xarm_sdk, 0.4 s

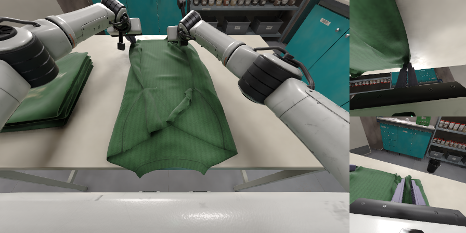R 837 -14 822, 84 16 -53, 18 -98 0, 22. L 837 214 819, 75 9 -66, -12 99 0, 4. Base. Head 0 55. Camera 141 0 1125, 58 0 -82, 0 -100 0
right.set_servo_cartesian([837.4, -13.7, 822.3, -179.7, -58.3, 10.2])
right.set_gripper_position(146)
left.set_servo_cartesian([837.4, 214.2, 818.9, -179.9, 48.6, -173.1])
left.set_gripper_position(29)
base.move(0.0, 0.0, 0.0)
head.move(-0.1, 54.9)

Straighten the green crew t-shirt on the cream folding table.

right.set_servo_cartesian([814.8, -39.2, 878.4, -179.8, -51.2, 9.1])
left.set_servo_cartesian([837.1, 213.9, 815.0, -180.0, 48.1, -173.3])
left.set_gripper_position(0)
